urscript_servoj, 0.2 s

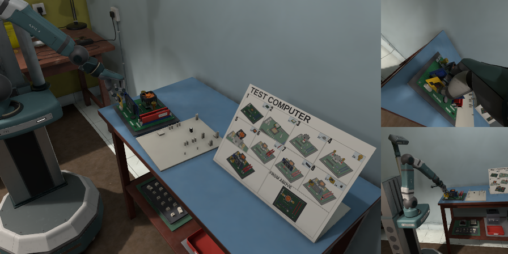R joints -64 4 132 3 -24, 264 413 81, 26 -1 -96, 13 99 2, 0, tips 15 37 124, 16 55 125, 7 45 62. Torso joints 491. Base. Camera 1331 -18 735, -64 49 -59, 61 79 0
servoj([-1.1112, 0.0765, 2.3006, 0.0494, -0.4134])
rq_move(255)
set_thumb([0.015, 0.037, 0.124])
set_index([0.016, 0.055, 0.125])
set_middle([0.007, 0.045, 0.062])
set_torso([0.491])
set_base([0.000, 0.000, 0.0000])

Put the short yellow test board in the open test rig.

servoj([-1.1125, 0.0816, 2.3036, 0.0413, -0.4126])
rq_move(254)
set_thumb([0.017, 0.048, 0.120])
set_index([0.018, 0.044, 0.121])
set_middle([0.007, 0.044, 0.063])
set_base([0.000, 0.000, 0.0001])
